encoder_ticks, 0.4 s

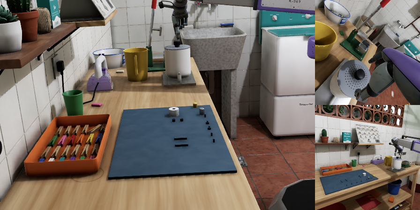R joints 44 97 193 -36 -87 74, 488 -571 225, -1 0 -100, -49 -87 0, 51, tips 15 0 122, 15 96 121, 7 36 87, -8 31 78, -18 32 70. Torso joints 687. Base. Camera 1528 1010 513, -47 -82 -32, -86 51 -6
2550,3149,193,1639,1060,2891,51,15,0,122,15,96,121,7,36,87,-8,31,78,-18,32,70,687,0,0,2048

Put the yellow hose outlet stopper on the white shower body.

2503,3144,146,1639,1149,2770,29,15,15,122,15,79,123,7,36,87,-8,31,78,-18,33,70,687,0,0,2048
